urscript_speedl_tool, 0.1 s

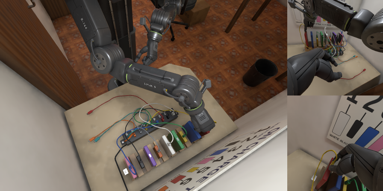R 236 572 154, 27 96 11, 48 -4 -88, 2, tips 14 29 104, 14 50 105, 6 38 53, -9 36 47, -18 35 43. L -18 555 421, -71 66 -25, -42 -10 90, 10, tips 12 -23 104, 13 -56 105, 5 -36 62, -8 -34 55, -18 -33 50. Base. Camera 759, 1 90 43, 100 -1 0

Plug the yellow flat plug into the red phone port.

speedl(in_tool([0.000, 0.000, 0.000, 0.00, 0.00, 0.00]), a=5) # right
rq_move(242) # right
set_thumb([0.000, -0.019, 0.004]) # right
set_index([0.004, 0.020, 0.003]) # right
set_middle([0.000, 0.000, 0.000]) # right
set_ring([0.000, 0.000, 0.000]) # right
set_little([0.000, 0.000, 0.000]) # right
speedl(in_tool([0.001, 0.004, 0.000, 0.00, 0.00, 0.00]), a=5) # left
rq_move(221) # left
set_thumb([0.000, 0.000, 0.000]) # left
set_index([0.000, 0.000, 0.000]) # left
set_middle([0.000, 0.000, 0.000]) # left
set_ring([0.000, 0.000, 0.000]) # left
set_little([0.000, 0.000, 0.000]) # left
set_base([0.000, 0.000, 0.00])
